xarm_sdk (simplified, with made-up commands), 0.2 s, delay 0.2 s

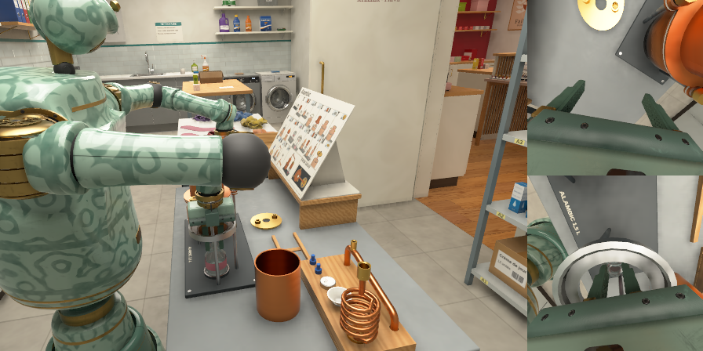R 332 0 98, 0 0 -100, 100 0 0, 24. L 412 366 160, 0 0 -100, -95 -31 0, 102. Base. Camera 311 -769 582, 19 91 -36, 98 -21 -3
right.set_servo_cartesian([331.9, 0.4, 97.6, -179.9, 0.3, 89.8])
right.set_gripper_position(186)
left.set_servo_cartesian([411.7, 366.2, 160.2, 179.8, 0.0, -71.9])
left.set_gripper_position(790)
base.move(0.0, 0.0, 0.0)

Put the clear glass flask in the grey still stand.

right.set_servo_cartesian([332.2, 0.5, 91.2, -180.0, 0.2, 89.8])
right.set_gripper_position(0)
left.set_servo_cartesian([411.7, 366.2, 160.1, 179.8, 0.0, -71.9])
base.move(-0.3, 0.2, 0.0)
